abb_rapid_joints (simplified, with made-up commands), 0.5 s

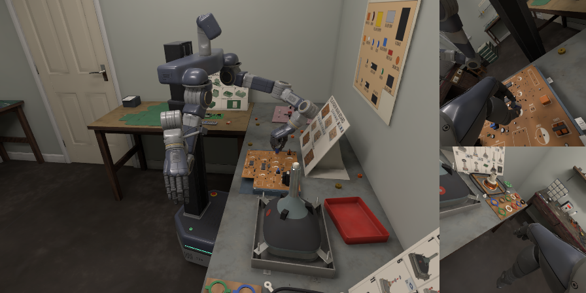R joints 96 37 -18 112 23 -109 -3, 201 -603 918, 0 0 -100, 50 -86 0, 96, tips 15 -12 123, 21 106 124, 4 106 125, -13 107 122, -28 104 102. L joints -6 77 -81 48 112 -101 -107, 416 -74 836, -4 0 -100, 96 29 -4, 5, tips 16 -34 124, 16 -62 125, 7 -45 62, -10 -43 56, -22 -42 51. Torso joints 497. Base. Camera 607 -1210 1443, -36 81 -46, 93 37 -6
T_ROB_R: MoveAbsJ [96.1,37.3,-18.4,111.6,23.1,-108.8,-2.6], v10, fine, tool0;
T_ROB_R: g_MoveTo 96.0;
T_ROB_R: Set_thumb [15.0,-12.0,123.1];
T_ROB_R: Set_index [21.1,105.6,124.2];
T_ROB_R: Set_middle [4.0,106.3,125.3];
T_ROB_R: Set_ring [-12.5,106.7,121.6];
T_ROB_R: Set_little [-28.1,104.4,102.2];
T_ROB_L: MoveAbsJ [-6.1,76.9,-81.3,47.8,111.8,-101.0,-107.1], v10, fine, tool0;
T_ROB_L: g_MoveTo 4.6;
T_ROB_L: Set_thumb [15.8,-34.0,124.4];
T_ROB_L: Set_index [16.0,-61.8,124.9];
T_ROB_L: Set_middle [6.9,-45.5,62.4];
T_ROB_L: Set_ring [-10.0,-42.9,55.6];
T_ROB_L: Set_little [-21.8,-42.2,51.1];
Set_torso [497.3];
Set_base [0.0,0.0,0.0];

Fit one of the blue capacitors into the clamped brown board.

T_ROB_R: MoveAbsJ [96.0,37.4,-18.4,111.7,23.2,-109.0,-2.5], v10, fine, tool0;
T_ROB_L: MoveAbsJ [-13.9,76.2,-82.8,37.6,110.9,-100.9,-115.6], v100, fine, tool0;
T_ROB_L: g_MoveTo 0.0;
T_ROB_L: Set_thumb [17.2,-45.9,121.0];
T_ROB_L: Set_index [17.6,-50.6,121.6];
T_ROB_L: Set_middle [6.9,-45.5,62.3];
T_ROB_L: Set_ring [-10.1,-43.2,55.5];
T_ROB_L: Set_little [-21.4,-42.1,51.1];
Set_base [-0.1,-0.1,0.0];
